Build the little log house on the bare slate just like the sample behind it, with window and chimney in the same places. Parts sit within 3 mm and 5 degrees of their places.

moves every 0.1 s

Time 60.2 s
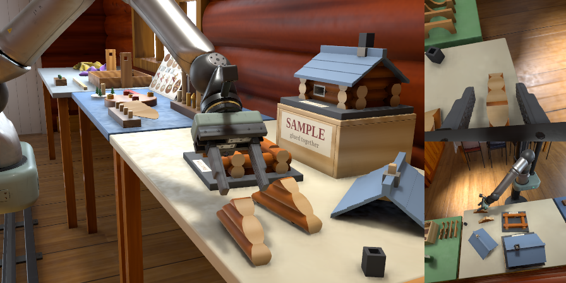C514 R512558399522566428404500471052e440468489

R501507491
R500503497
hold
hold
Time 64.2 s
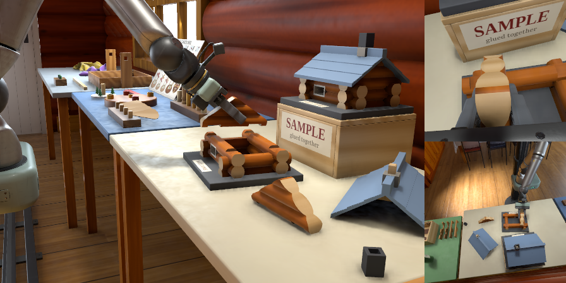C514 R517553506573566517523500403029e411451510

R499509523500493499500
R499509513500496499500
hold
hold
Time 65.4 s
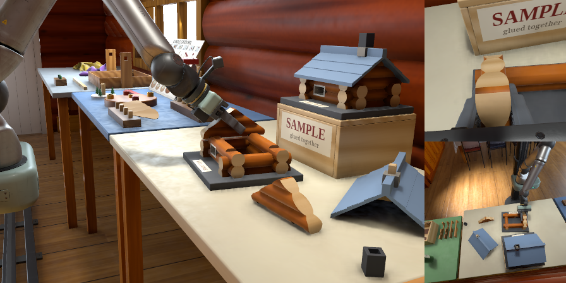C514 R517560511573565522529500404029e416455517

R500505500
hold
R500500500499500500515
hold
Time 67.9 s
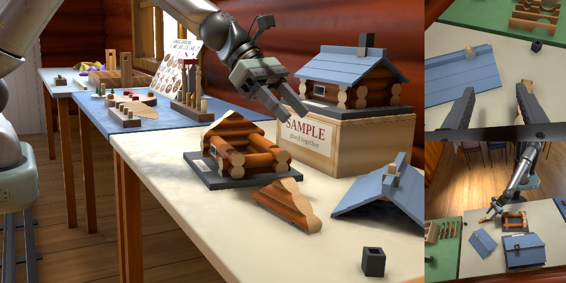C514 R537539436556562445430500429052e428458495

R491532453501519501500
R492537463501517501500
R495536476501513501500
R497531488501509501500
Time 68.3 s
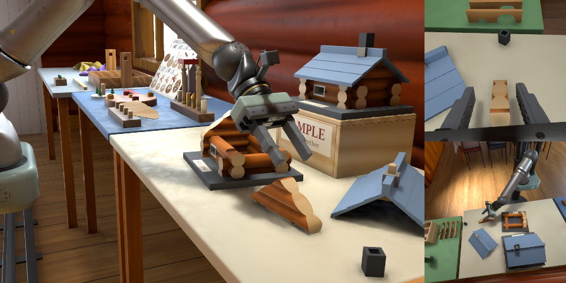C514 R534554422541564435415500447052e440468494

R498521495500505500500
R499513498500503500500
R499506500
hold
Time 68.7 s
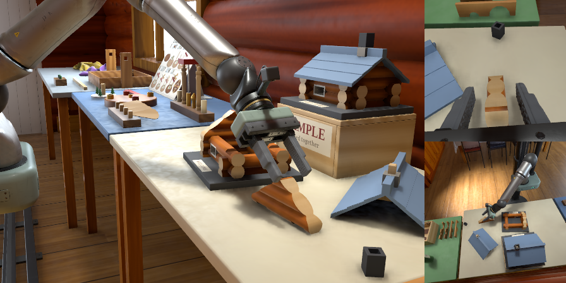C514 R533559421538565434413500450052e444472495

hold
hold
R500505500
R500511500499500500500
R501520500
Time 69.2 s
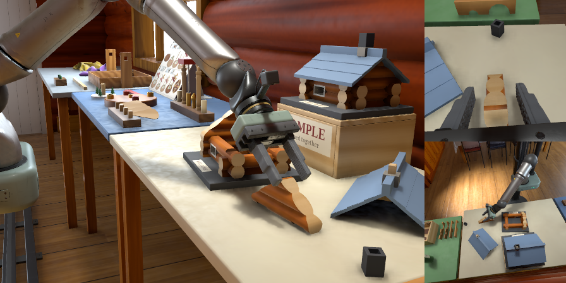C514 R533562421538564433413500450052e445474496

R501525501
R500525500
R500522501
R500516500
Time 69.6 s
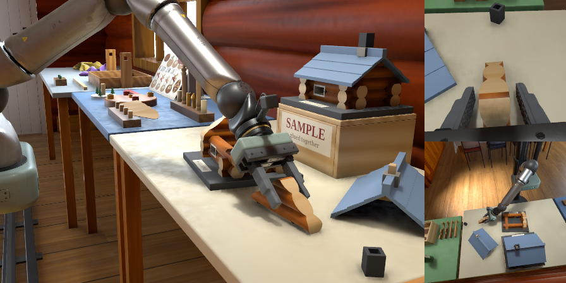C514 R534572421538564433413500450052e450481499

R500509500
R499504500
R500501500500500500460
R500500500500500500460
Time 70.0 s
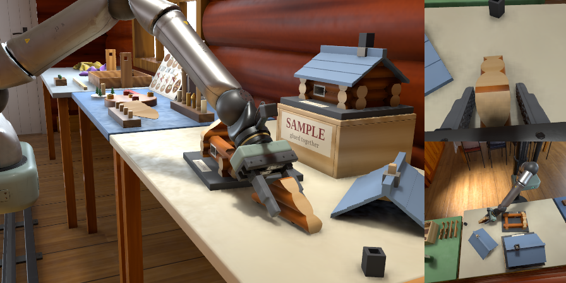C514 R534575421538564433413500450040e451483500

R500500500500500500460
hold
R500499500
R500495500
R501488501500499500500
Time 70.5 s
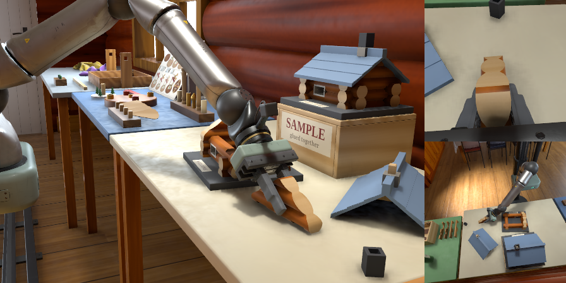C514 R534574421538564433413500450029e450482500

R503478503500493500500
R505471508500486500500
R507468519500479499500
R507471528500475500500
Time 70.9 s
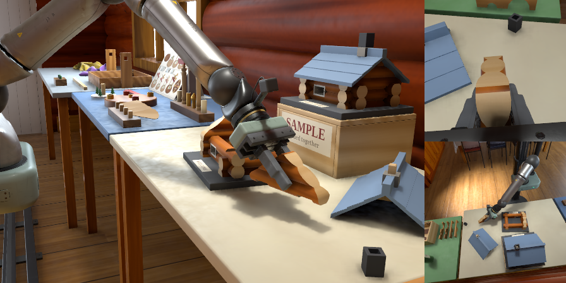C514 R535564424548564440422500438029e444473500

R504477535500474500500
R501483537501473500500e483487517
R498489540500472500500e485489514
R494491538500473500500e486489508
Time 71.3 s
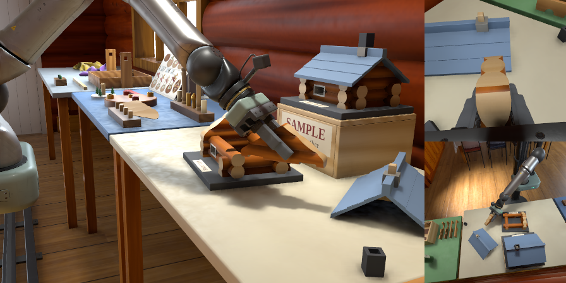C514 R536554442570564468458500409029e435466506

R492493539500473500500
R490495540500472500500
R488497541501473500500
R487499542501474500500
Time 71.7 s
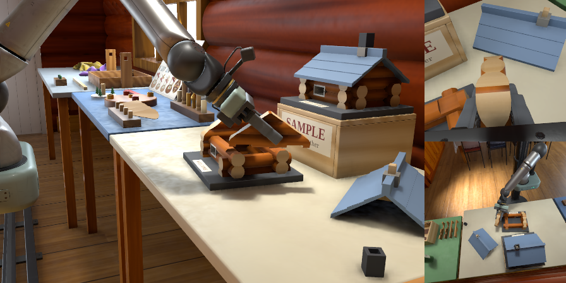C514 R532552460577564499499500400029e429461506

R488502537500478500500
R490506531500483501500
R494508521500488501500
R497508510500493500500
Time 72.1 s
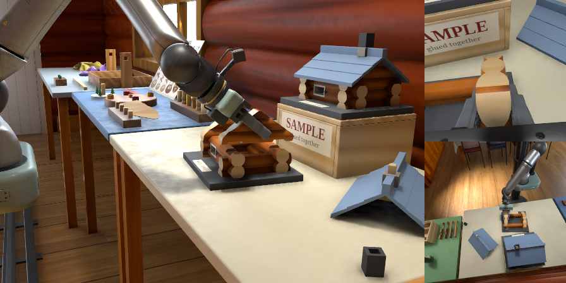C514 R527554474574564520526500403029e428459505

R499506504
R500502501
R500500500500499500500
hold
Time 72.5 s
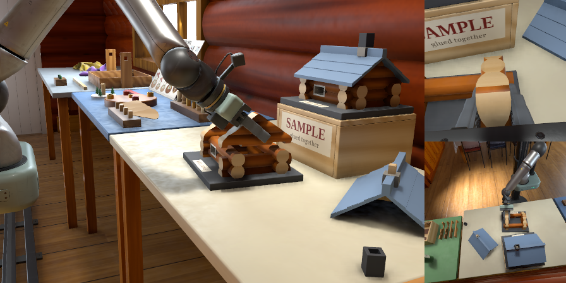C514 R527555475574564522529500404029e429460505

hold
R502505500
R502509500499501500500
R501510500
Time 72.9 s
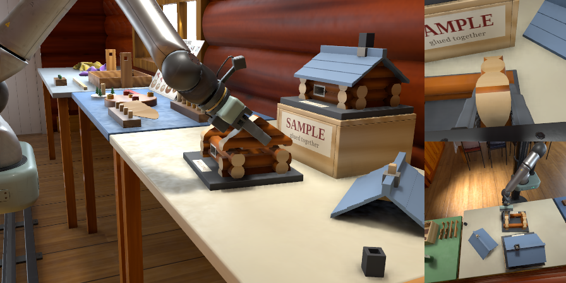C514 R528558475574564521529499404029e430461505

R500508500
R500507499
R500505500
hold
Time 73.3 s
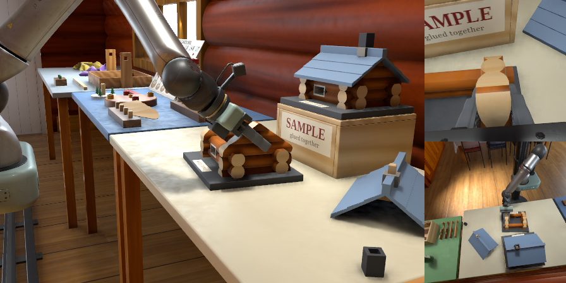C514 R528561475574564521528499404029e432463506

R500501500500500500515
hold
hold
hold
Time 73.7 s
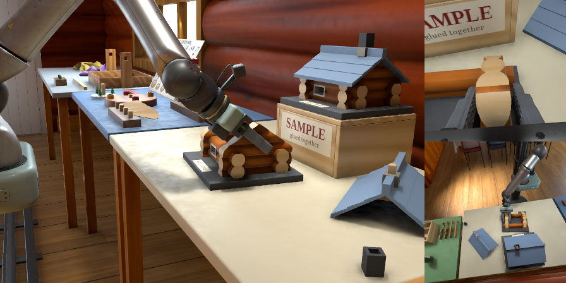C514 R528561475574564521528499404044e433463506

R500498500
R500493500
R500486500
R501474499500501500500
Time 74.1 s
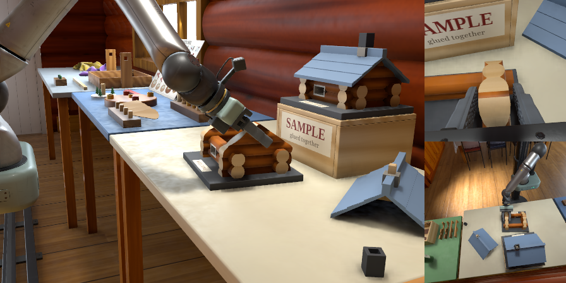C514 R528558475574564521528499404044e430461505

R503463497500503500500
R512459490500508501500
R523463481499512503490e494497502
R534473471499515503500e513510506
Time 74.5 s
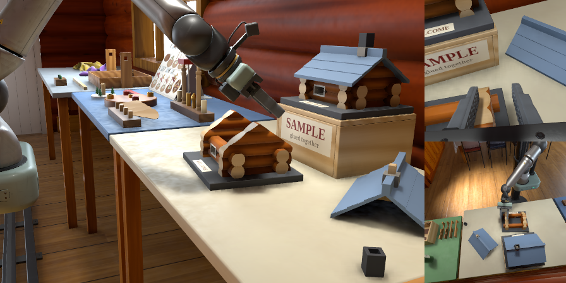C514 R535539468574566510515499401034e424456504

R542483463500518502500e528522506
R546492458501520501500
R546496456500521500500
R545499455500521499500
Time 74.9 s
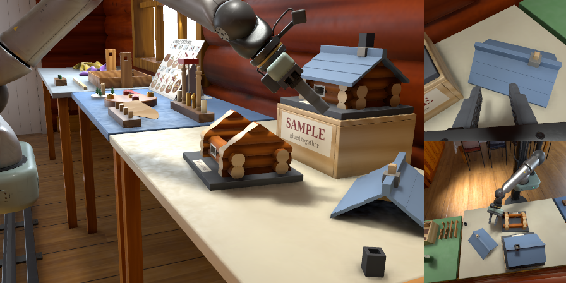C514 R553536452573568491488499401034e439469506

R544502455500520497500
R543505454499519496500
R540508455499518496500
R532513463499514497500
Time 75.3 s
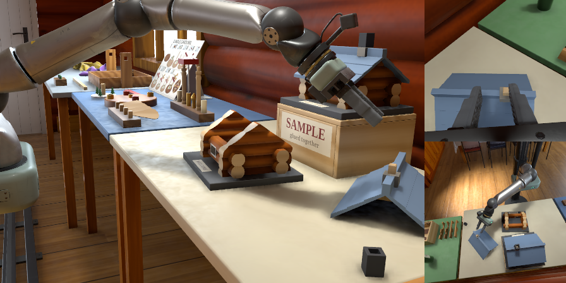C514 R573538430569565467458499409034e456492501

R523517473499510497500
R513517484500506498500
R505515493500503499500
R501507497500502499500
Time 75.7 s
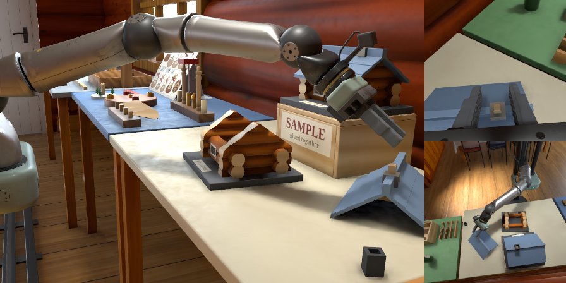C514 R578544424567563462451500413034e462504495

hold
hold
hold
R500507501
R500514501
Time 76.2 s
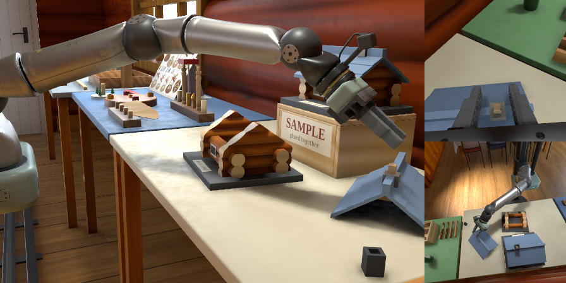C514 R578546424567563461450500413034e462505495

R500521501500499500500
R500524500
R500520500
R499513500
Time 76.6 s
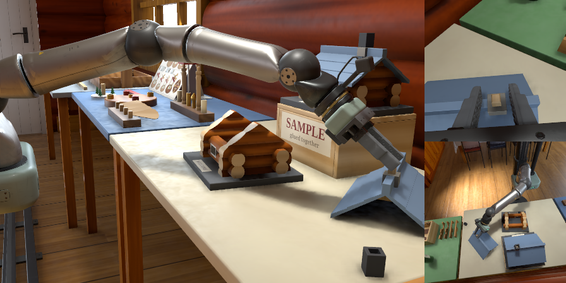C514 R578554424568563462451500413034e463508496

hold
hold
R500500500
R501500500500500500466
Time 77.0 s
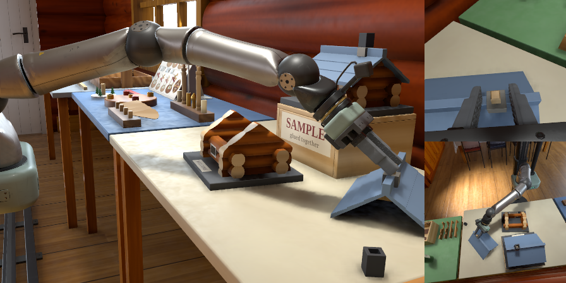C514 R578557424568563462451500413034e463508496

hold
hold
hold
R500498500
R500495500
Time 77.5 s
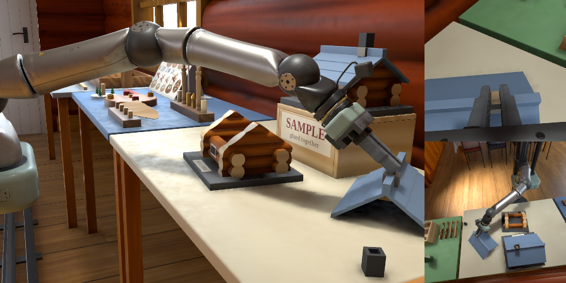C514 R578556424568563462451500413011e463508496

R500488500
R500482500
R499481500
R499485500
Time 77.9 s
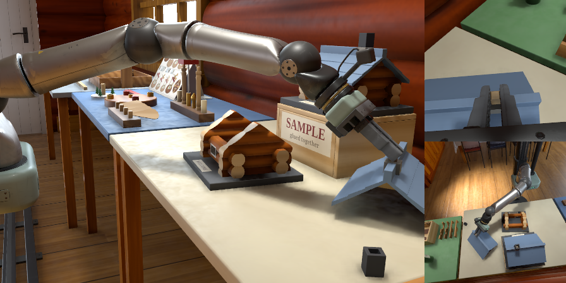C514 R578550424568563462451500413011e463506496

R500491500
R501496500
R500499500
hold
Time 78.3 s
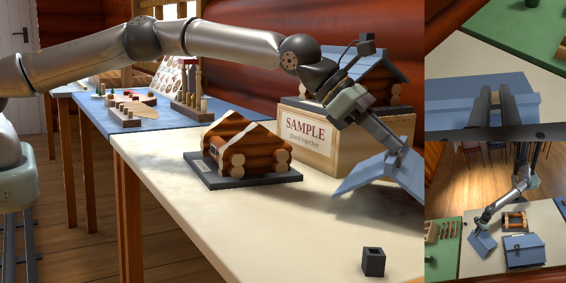C514 R578548424568563462451500413011e462505495

hold
R500493500
R500484500500499500500
R497471501500497499500
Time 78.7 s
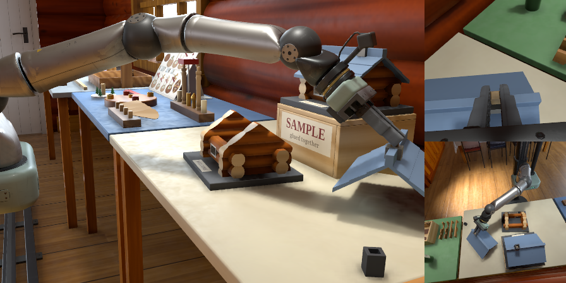C514 R578545424568563462451500413011e462504495

R493460501500494499500
R483450503500491499500
R472448505500488499500
R460455512500486499500
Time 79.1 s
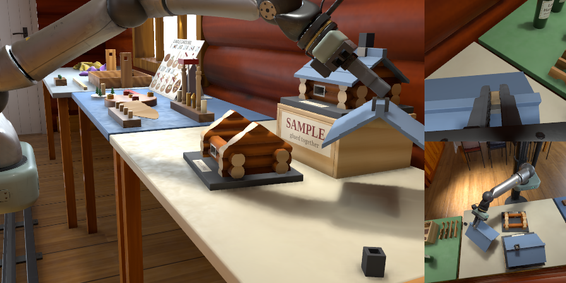C514 R568522426574561473466500406011e454487495

R452467518500485499500
R449479529501484499500
R450489538501484500500
R454498546500484500500
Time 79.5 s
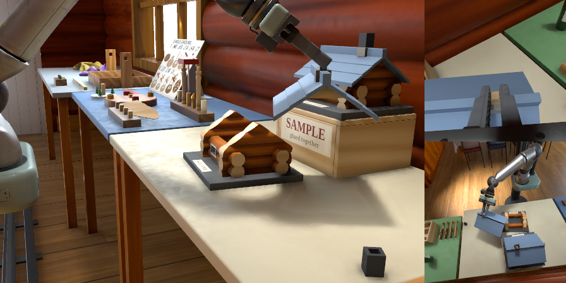C514 R547514440579560492490500400011e432462499

R458503551501484501500e455469506
R462508554501484502500
R467512556500485501500
R471517556500486501500
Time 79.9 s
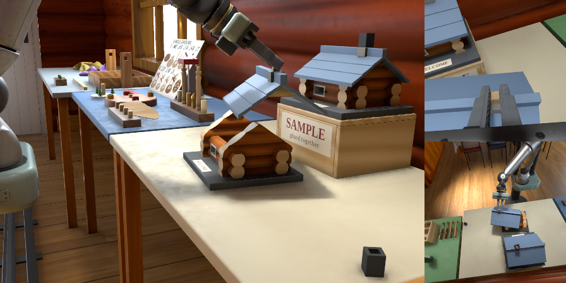C514 R530518464579561510514499401011e413449500

R474522553501487502500
R481526539501490502500
R488527526500493501500
R494522514500496501500
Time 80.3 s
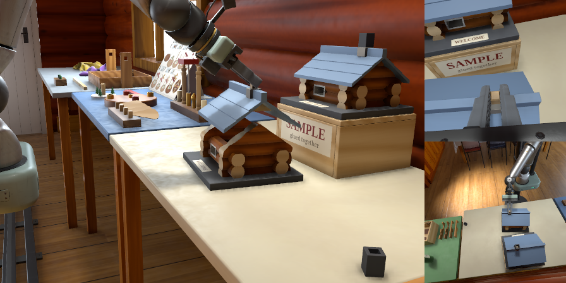C514 R523529480575562521527500404011e407447500

R498515505501498501500
R499507501501498500500
R500502499
hold
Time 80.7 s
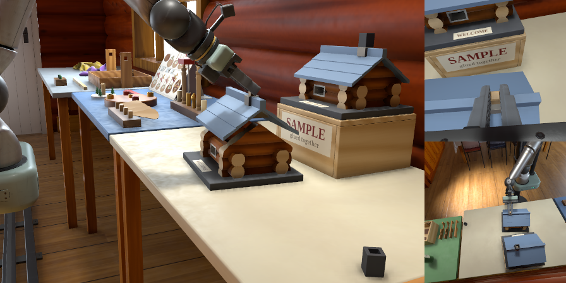C514 R523532480575562523529500404011e409448500

R500500500
hold
R500504500
R501509500
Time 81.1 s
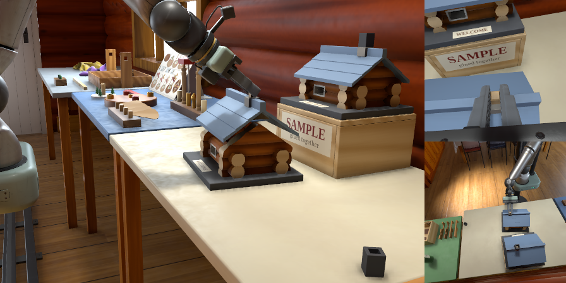C514 R523533480575562523529500404011e410448501

R501513500500501501500
R500513500
R499510500500500500500
R499508500
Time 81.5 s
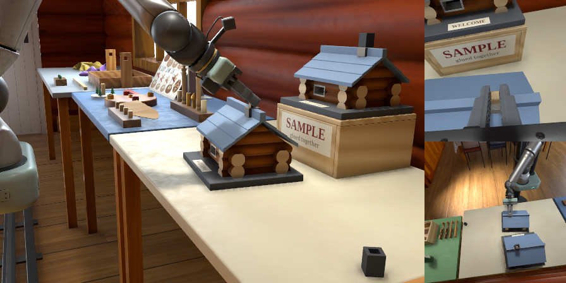C514 R523538480575563522528500404011e413450502

R500505500
R500503500
hold
R500501500500500500515
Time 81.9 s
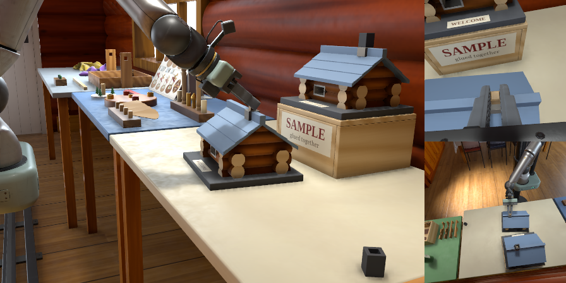C514 R523539480575563522528500404011e414450502

hold
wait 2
R500499500
R500494500
R500489499
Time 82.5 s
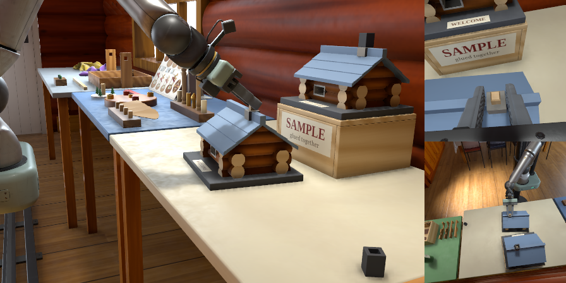C514 R523539480575563522528500404026e413450502

R501484497
R502483493
R506489480500502500500e505502499
R511496466500503500500
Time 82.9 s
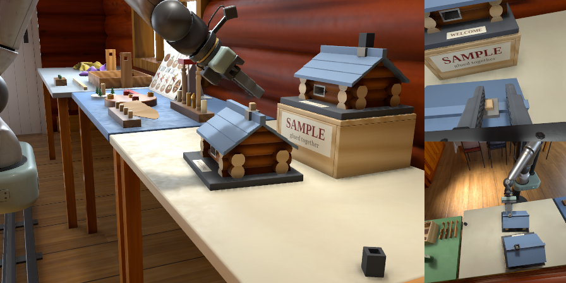C514 R524532476575563521527500404026e412449501

R516502454500504501500
R518504446500505500519
R519507443500506500500
R518509442500506500500
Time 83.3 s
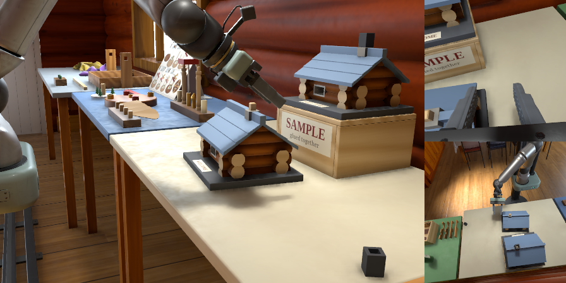C514 R532534453576563516520500402045e426456496

R518510442500506500500
R519511443499507500500
R519512443499508500500e531528478
R518512443500507500500e529530475
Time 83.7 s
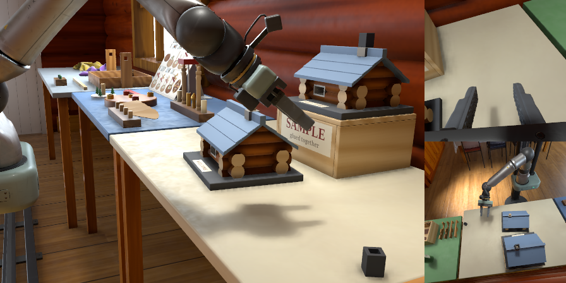C514 R540539428576564508510500401045e440467486

R518513443500507500500
R518515444500507500500
R518517445500507500500
R517519445499507500500
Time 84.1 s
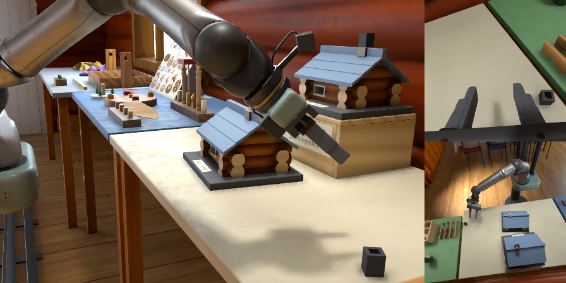C514 R548546402576565500500501400045e451483471

R516522448499506499500
R515526454500505499500
R512528465500504499500
R508526478499503499500
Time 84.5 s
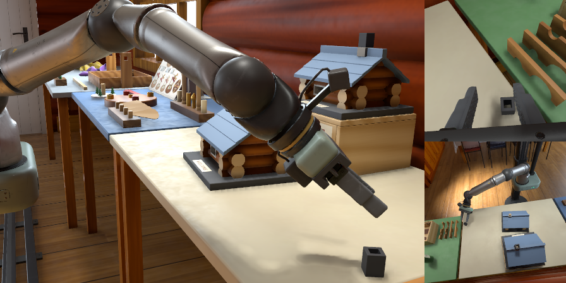C514 R554557382576565495492501400045e455500455

R504519489499502500500
R502513496500502500500
R501506499
hold
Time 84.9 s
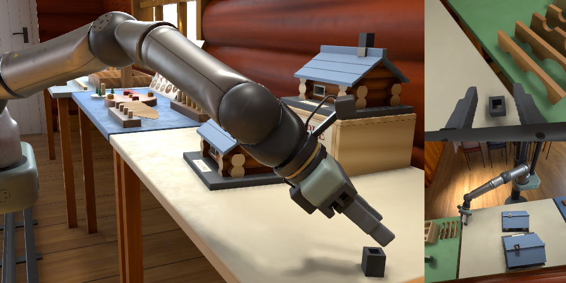C514 R555563379576565493490500401045e456505453

hold
R501506500
R501513500499499499500
R501519500
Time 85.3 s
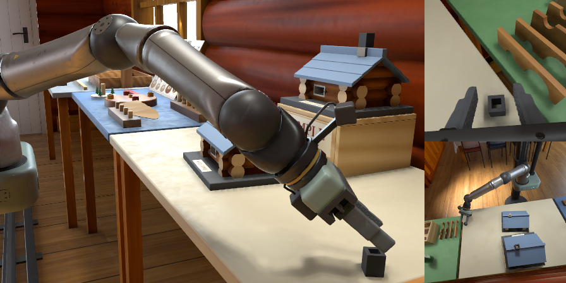C514 R556566379576564492490500400045e457506452

R500522501
R500519500
R500512500
R500505500
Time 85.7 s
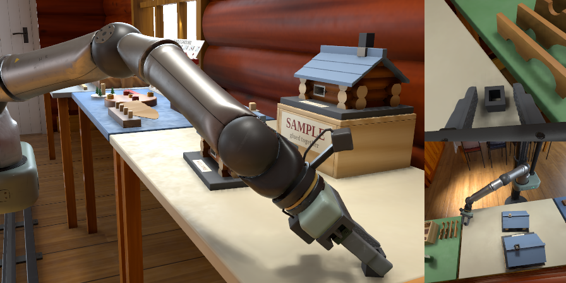C514 R556574379576564492491499400045e457510451

R500502500500500500460
R500500500500500500460
R500500500500500500460
R500500500500500500490
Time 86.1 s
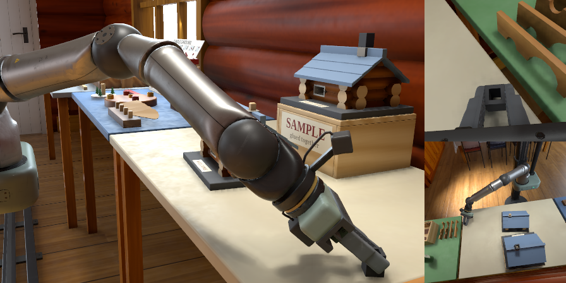C514 R556574379577564492491499400023e457510451

R500499500500500500490
R500494501500500500490
R499487502
R497476508500499500500
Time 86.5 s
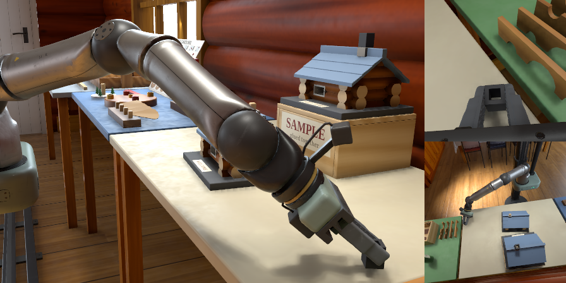C514 R555570380577564493491499400023e457508452

R495467517500497500500
R490463532500496500500
R486465544500495501500
R484469551500494501500
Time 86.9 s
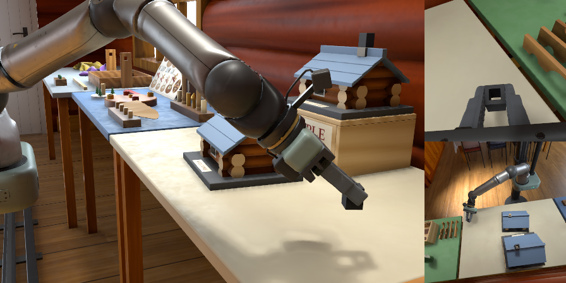C514 R551555395577564497497499400023e454492464

R482473554500494501500
R482476556501494501500
R482478557501493501500e479466536
R482480556500492500500e477469534
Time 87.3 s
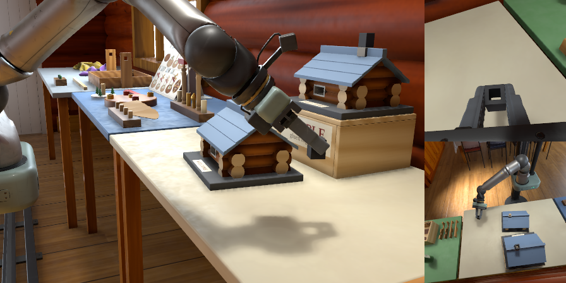C514 R543544420577564505507499400023e446474480

R482481558500492500500
R481482558500493501500
R481483558500493501500
R481483558500493501500
